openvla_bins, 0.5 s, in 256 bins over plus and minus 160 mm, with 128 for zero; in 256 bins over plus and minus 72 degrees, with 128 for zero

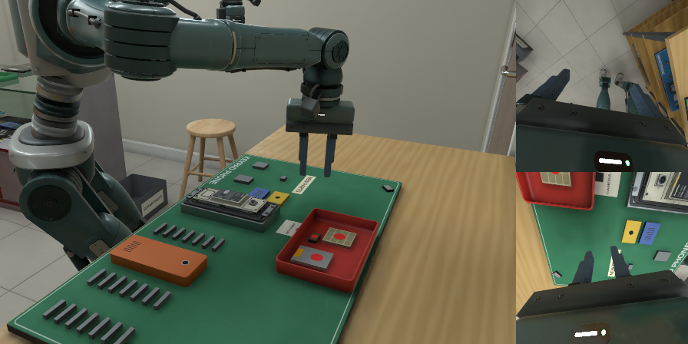R 102 -6 782, -2 91 41, -99 -6 9, 32. L -79 -386 1351, -1 92 40, 33 38 -86, 110. Base. Camera 383, 1 -92 -40

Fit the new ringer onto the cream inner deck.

213 119 154 127 210 164 74 128 128 128 128 128 128 255 128 128 128
